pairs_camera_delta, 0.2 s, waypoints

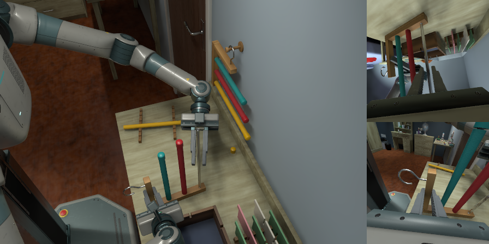R -110 237 1034, -30 -30 90, 93 -30 21, 19. L 51 131 1024, -5 92 -38, 100 1 -9, 24. Base. Camera 1029, -6 -67 -74

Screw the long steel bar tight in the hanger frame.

R: position x=+0 y=+0 z=+1 rotation rx=-0.5 ry=-0.1 rz=-0.7 grip=-19 | L: position x=+0 y=-11 z=-12 rotation rx=+7.9 ry=-1.7 rz=-2.4 | base forward=+0 left=+0 turn_left=+0.0
